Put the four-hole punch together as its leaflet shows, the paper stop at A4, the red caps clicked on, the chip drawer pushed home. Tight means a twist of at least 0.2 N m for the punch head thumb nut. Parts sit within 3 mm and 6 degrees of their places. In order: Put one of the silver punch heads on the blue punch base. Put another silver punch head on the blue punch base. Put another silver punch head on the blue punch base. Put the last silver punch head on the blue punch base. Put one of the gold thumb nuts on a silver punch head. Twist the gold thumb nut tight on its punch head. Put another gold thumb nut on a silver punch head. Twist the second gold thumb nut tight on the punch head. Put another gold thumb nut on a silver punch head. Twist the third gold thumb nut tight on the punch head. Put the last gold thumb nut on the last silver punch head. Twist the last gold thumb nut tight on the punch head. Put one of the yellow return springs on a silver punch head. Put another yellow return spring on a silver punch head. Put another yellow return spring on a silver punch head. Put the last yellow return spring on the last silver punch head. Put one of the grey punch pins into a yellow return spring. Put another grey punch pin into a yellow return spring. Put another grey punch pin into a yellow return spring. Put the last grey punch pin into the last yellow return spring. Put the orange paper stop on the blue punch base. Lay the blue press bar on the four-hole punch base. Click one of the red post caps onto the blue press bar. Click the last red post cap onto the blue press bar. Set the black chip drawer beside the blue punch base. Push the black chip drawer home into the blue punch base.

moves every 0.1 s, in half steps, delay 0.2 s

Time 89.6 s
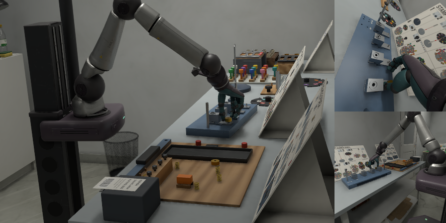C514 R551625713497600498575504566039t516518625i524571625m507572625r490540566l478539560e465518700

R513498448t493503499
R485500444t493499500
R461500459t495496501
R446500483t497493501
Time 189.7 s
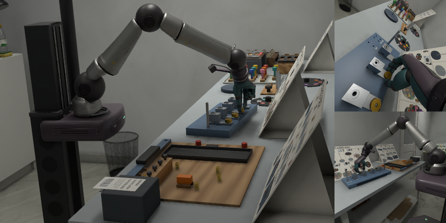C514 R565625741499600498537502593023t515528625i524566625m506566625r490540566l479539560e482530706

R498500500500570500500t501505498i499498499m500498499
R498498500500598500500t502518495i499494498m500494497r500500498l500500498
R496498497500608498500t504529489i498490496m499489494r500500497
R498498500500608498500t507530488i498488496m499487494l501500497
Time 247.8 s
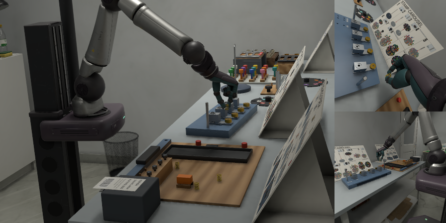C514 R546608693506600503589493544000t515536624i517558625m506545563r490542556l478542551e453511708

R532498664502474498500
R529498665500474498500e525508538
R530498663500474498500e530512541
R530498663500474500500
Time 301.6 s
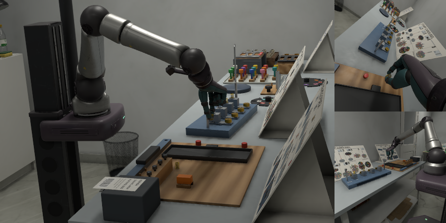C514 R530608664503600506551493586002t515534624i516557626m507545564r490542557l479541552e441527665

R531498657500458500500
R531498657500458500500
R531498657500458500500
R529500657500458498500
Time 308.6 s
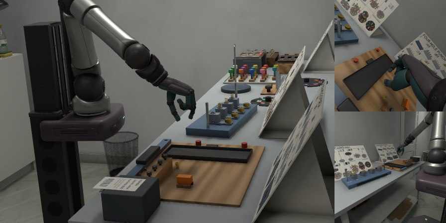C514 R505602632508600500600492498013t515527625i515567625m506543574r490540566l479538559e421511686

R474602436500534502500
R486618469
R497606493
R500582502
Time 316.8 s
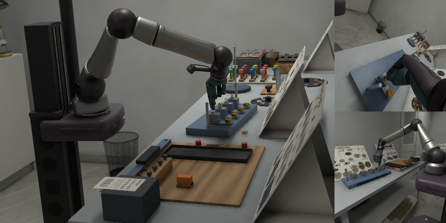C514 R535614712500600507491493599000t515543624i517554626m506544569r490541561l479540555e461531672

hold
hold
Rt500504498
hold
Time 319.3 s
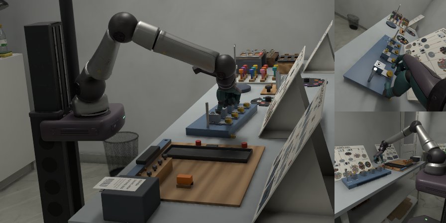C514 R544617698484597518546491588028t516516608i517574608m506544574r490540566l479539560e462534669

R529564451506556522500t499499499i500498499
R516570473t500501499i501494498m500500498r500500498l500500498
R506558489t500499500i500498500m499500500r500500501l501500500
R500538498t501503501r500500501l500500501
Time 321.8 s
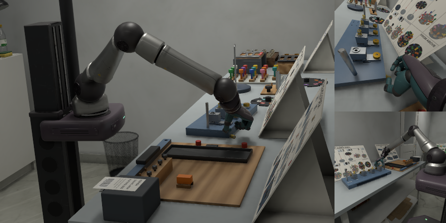C514 R550633686479593531581498559012t517528607i518566608m506543574r490540566l479539560e466542665

R498526500
R498516500
hold
hold
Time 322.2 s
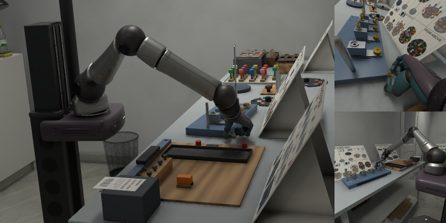C514 R550639686479593531581499559012t517528607i518566608m506543574r490540566l479539560e467544664

R500500502
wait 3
Rt500505500i500495500
hold
hold
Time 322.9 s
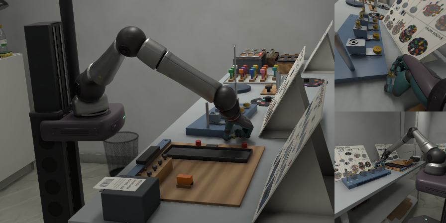C514 R550640686479593531581499559012t517527607i518566608m506543574r490540566l479539560e468545663

Rt500502500i501495500
Ri501495500
Rt500502500i501495500
Rt500503500i499500500
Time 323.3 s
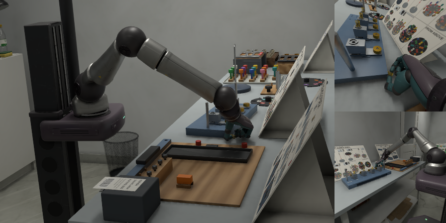C514 R550640686479593531581499559005t518532607i518561608m506543574r490540566l479539560e468545663

Rt500500499i500498499m500500499l500500499
Rt500502498i500496498m500500497r500500497l500500498
Rt500503497i501495497l501500497
Rt501504498i501495498m500500497r500500497
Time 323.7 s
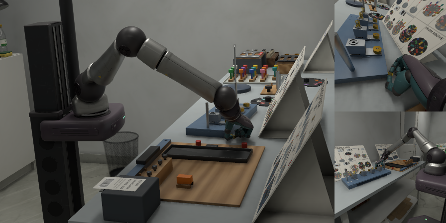C514 R550640686479593531581499559003t517534607i518559608m506543574r490540566l478539560e468545663

R498494502t501504499m500500497r500500497l501501497
R498490500m500500497r500500497
R498484502m500500497r500500497l500500498
R498478500m500500497r500500497l500500498
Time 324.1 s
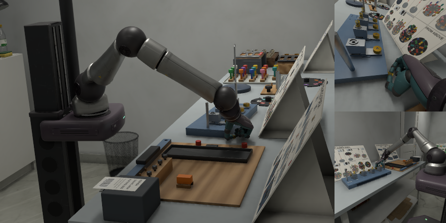C514 R550640686479593531581499559001t518534606i519557608m506544570r490540562l479539556e468545663

R498472502
R498466500m500500497r500501497l500501498
R498462502
R498460502
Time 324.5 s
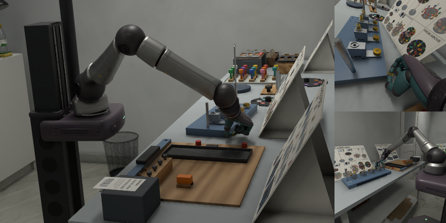C514 R550637686479593531581499559001t518534606i519557608m506544567r490540559l479540554e467543664

R498458502m500501498r499501499l500501499
R498462500t500505498i501494497
R500468500
R500474500i501495498r500502499l500500499
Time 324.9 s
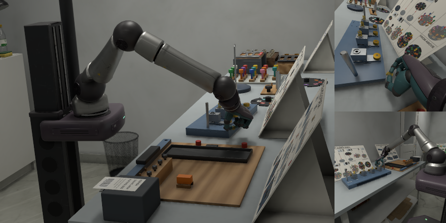C514 R550631686479593531581499559002t518534606i519557608m506544564r490541557l478541552e465540666

hold
hold
hold
R498498502
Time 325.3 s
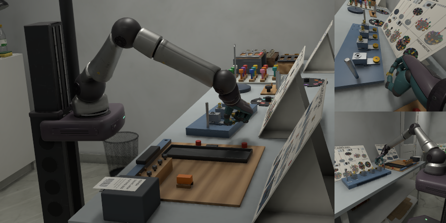C514 R550626686479593530581499559002t517534606i519556608m506545563r490543556l478542551e464538667

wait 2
R498482502
R497462504496502499500
R491432513482510498500
R485414523466518497500
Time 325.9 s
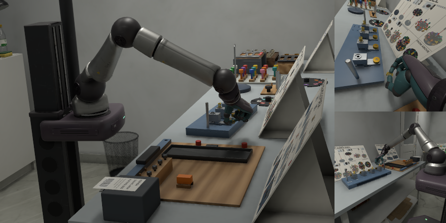C514 R550625686479593531581499559002t517534606i519556608m506545563r490543556l478541551e464538667

R478416536444530497500
R472432545429536496500
R471456549424540494500
R472472545426538493500
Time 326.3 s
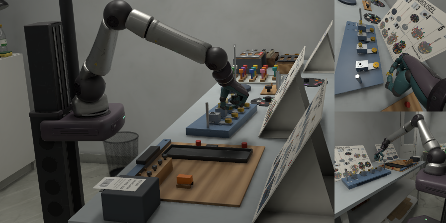C514 R548613689483598512587509549002t517534606i519556608m506545563r490543556l478541551e458524678

R475484540432536492500
R478492538436532493500
R480496537440530494500
R480502539438532493500e505496593
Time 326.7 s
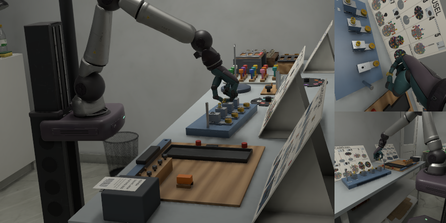C514 R544608695484596475595521522002t517534606i519556608m506545563r490543556l478541551e450510705

R480504539432534494500
R479506541426538493500
R479510543418540491500
R479514543414542490500
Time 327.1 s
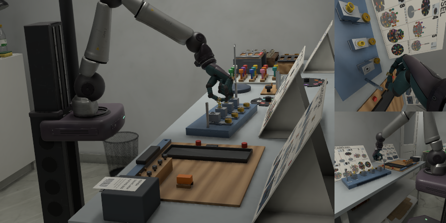C514 R540608701479582447597522496002t517534606i519556608m506545563r490543556l478541551e450508722

R479522543416540491500t502504498i501495497
R482530537426536493500
R484540527444528495500
R489544516462520496500
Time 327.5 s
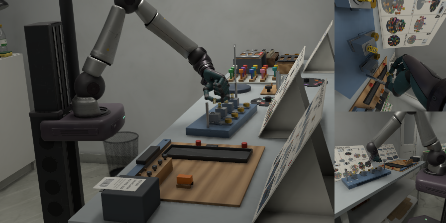C514 R536610707467553422594508466002t518534606i519556608m506545563r490543556l478541551e462515738

R493534507
R495522503
R496512499
hold
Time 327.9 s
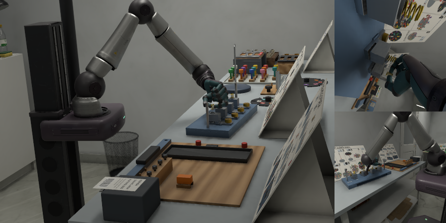C514 R534616710459537416589498455002t518534606i519556608m506545563r490543556l478541551e473527751

hold
hold
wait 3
R496500497
hold
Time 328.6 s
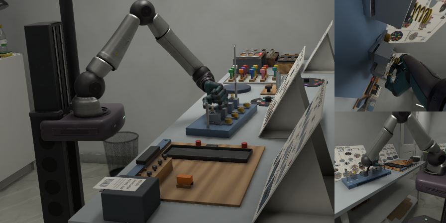C514 R534617710459536416589498455002t518534606i519556608m506545563r490543556l478541551e474528752

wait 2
R499498496504500499500
R497498495509500498500
R497498493513500497500
R497500493513500497500
R499500496511500498500
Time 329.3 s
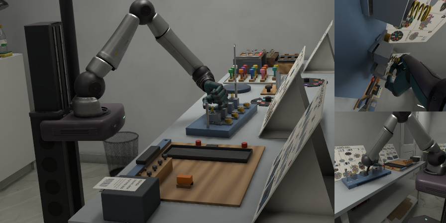C514 R534617709459539417589499455002t518534606i519556608m506545563r490543556l478541551e474527751

R498502498
R498502500
hold
hold
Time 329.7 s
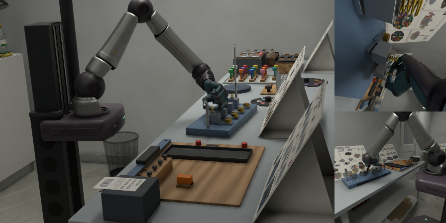C514 R534617709460543420589500455002t518534606i519556608m506545563r490543556l478541551e473525749

hold
R498500500500500498500
R498500500501500496500
hold
R498502500
R498502500
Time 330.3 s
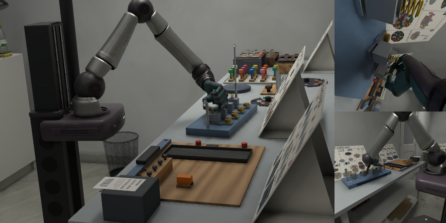C514 R534618709460544420589500455002t518534606i519556608m506545563r490543556l478541551e473525749

R498504500
hold
R498502500
hold
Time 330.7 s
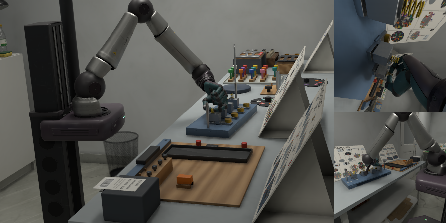C514 R534618709460544420589499455002t518534606i519556608m506545563r490543556l478541551e473526749

hold
Rt500502499i500497498
Rt500500501i500499500
Rt500498500i500502500
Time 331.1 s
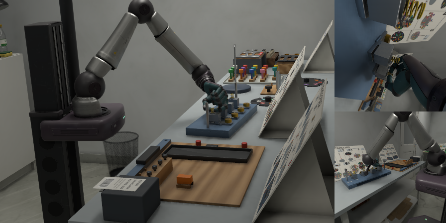C514 R534619709460544420589499455002t518534606i519556608m506545563r490543556l478541551e473526749

Rt500495501i500504500
Rt500493500i499509499m500499503r500499502l500499501
Rm500500506r500496504l501497503
Rt499499499i499504500m500500506r500499505l501498505
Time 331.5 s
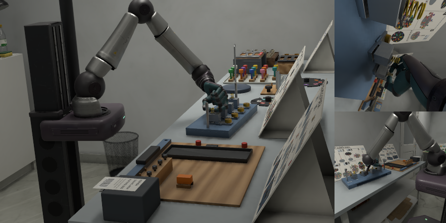C514 R534619709460544420589499455005t518532607i519559608m506545563r490543556l478541551e473526749

Rt499502499m500500506r500499503
Rm500499505r500501504
Rt500501500m500499504l500501503
R498492498r500501503
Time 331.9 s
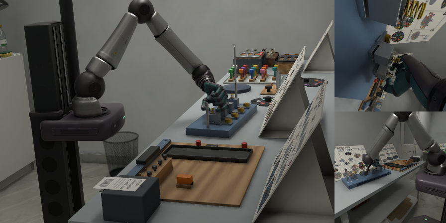C514 R534619709460544420589499455012t518528606i518565608m506544570r490541561l478539555e473526749

R496482497r500500502l500500502
R497472495l500500501
R495464493r500499501l501500501
R495466493r500499501l501500501
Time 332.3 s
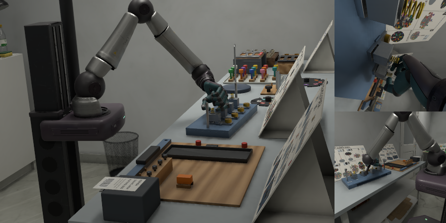C514 R534618709460544420589499455011t517529606i518565608m506543574r490542564l478540558e473525749

hold
Rr500499501
hold
hold
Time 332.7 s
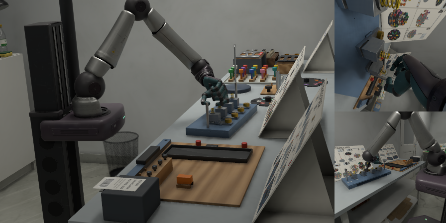C514 R534613708460545420589499455011t517529606i518565608m506543574r490541565l479539559e470523747

Rt500499501i499501502
Rt501494509i498509511
Rt501482517i497524517
Rt501470516i499532513
Rt499471508i500525504
Rt498477500
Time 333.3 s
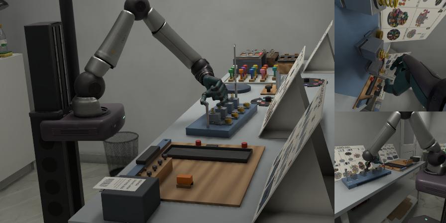C514 R534613708460544420589499455024t518521616i515577620m506543574r490540566l479539559e469523747

Rt497488498i500507498
hold
hold
hold
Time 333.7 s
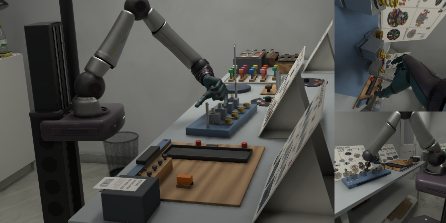C514 R534613708460544420589499455068t517490624i515602624m506543574r490540566l479539559e470523747

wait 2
R495484487503506496500t500508501i500492502
R488472471506514493500t500517501i500482502
R474462437510530484500i500483502
R463464404515548475500t499513500i500488500
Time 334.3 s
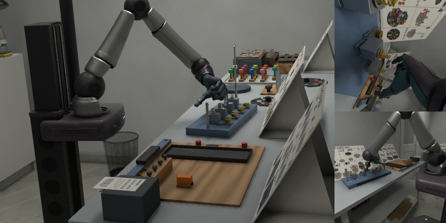C514 R534612708459545421589499454064t516493624i515601625m506543574r490540566l479539559e469522747

R449474371521564466500t499514500i500489500
R441482351525574460500t500515500i500490500
R435488340527580459500t500513500i500489500e491480423
R432490335527582457500t500510500i500488500
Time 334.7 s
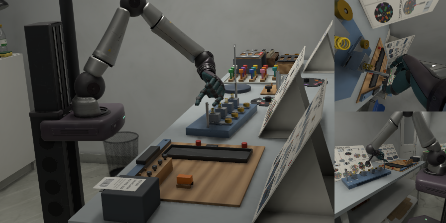C514 R527607693448559438572492431036t515512624i515582626m506543574r490540566l479539559e466518741

R430492334525582456500t500508500i500494500
R428494336521582455500t500502500i500494500
R427494338510582453500t500503500
R425494340496582452500i500495499
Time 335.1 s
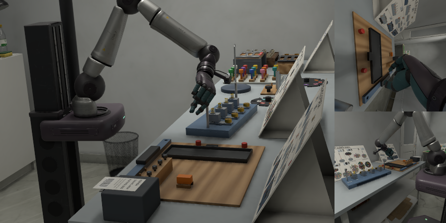C514 R516607667444579475530492405017t515525624i515570626m506543574r490540566l479539559e465515728

R424494341485582452500t501507499i501491498m500500498r500500497l500500498
R424496343479582453500t500501500i500499500m500500501r500501500l500499500
R424498345479582453500r500500501l500500501
R425504350479580453500
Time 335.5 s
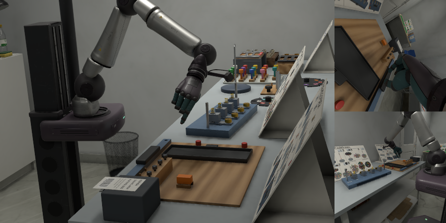C514 R505607641462592497481489402010t515529624i516563625m507543573r490540565l479539558e466516718

R430522363480572457500e526530426
R439542381483562464500i500501500
R457556420489544475500
R475558454493526486500
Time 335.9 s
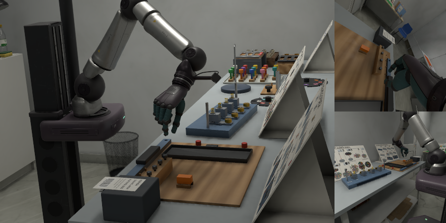C514 R494609617487599498437490423013t515527624i515566626m507543575r490540566l479539560e470519708

R490544482
R497526495
R498512500
R498506502
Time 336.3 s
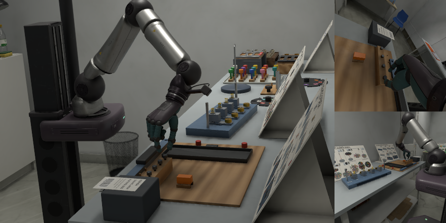C514 R490618608494600495425493434013t515527624i515567626m507543575r490540566l479539560e474525699

hold
hold
hold
hold
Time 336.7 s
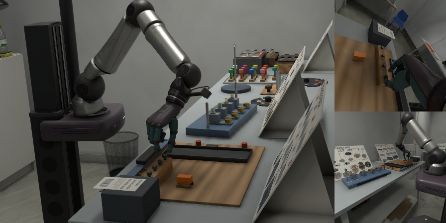C514 R490619608494600495425493434013t515527624i515567626m507543575r490540566l479539560e475526699

hold
R500498502
R499498504
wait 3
R500508502500500498500
R500516502
R499522504
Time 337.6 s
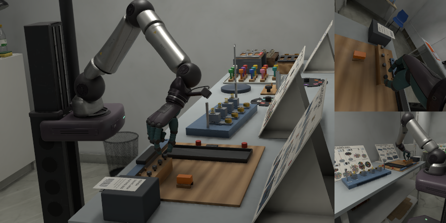C514 R490619609494600495426493434013t515527624i515567626m507543575r490540566l479539560e475525699

R499520504
hold
R500506502
hold
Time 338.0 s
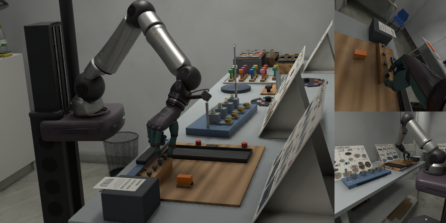C514 R490622609495600495425493434013t515527624i515567626m507543575r490540566l479539560e476526699

hold
hold
Rt500505500i500495500
hold
Rt500505500i500494500
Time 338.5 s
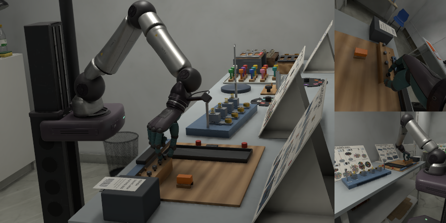C514 R490623609495600495425493434013t515527624i515567626m507543575r490540566l479539560e476527699

Rt500505500i500494500
Rt500504500i501494500
Rt500504500i500499500
Rt500502499i501495498
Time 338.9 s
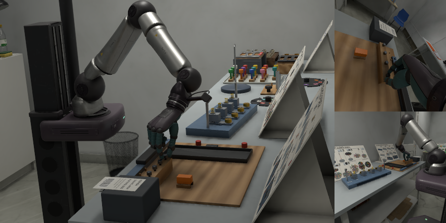C514 R490623609495600495425493434004t515533625i515560626m507543575r490540566l479539560e476527699

Rt501508497i502490496m500500498r500500498l500500498
Rt501513496i502485495m500500497r500500497
Rt501514495i502485495m500500497r500500497l501500497
Rm500500497r500500497
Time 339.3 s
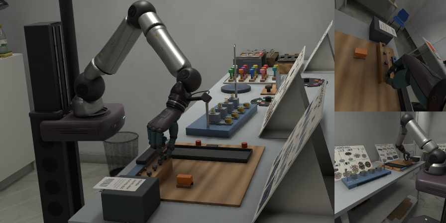C514 R490623609495600496425493434002t515534624i516559625m507543574r490540565l479539559e476527699

R498494500m500500497r500500497l501501498
R498488502t502513496m500500497r500500497l500500498
R498472502i503485495m500500497r500500497l500500498
R500458502
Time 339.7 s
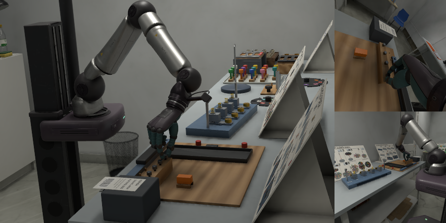C514 R490623609495600496425493434001t515535624i516558626m507543570r490540562l479540556e476527699

R500444500m500500497r500501497l500501498
R500434502
R500418502500498498500m500500497l500501498
R502406511
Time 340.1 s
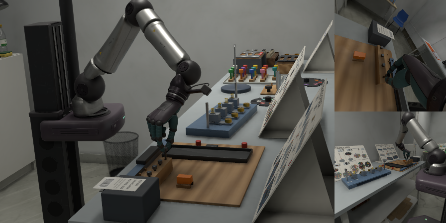C514 R490616609495600495425493434001t515535624i517558626m507544566r490540558l479540553e474525700

R512390531500494500500i501486495m500501498r499501499l500501498
R524386560500490500500
R539404596500484500500
R550434625500480500500t503514495m500501499r500501499e438456565
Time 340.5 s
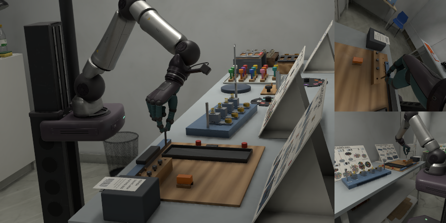C514 R492600612496600495427494432002t515535624i516558626m507544564r490541557l478541551e468519704

R560468643500476500500
R565486650500474500500
R567496653500474500500
R564500654502474500500
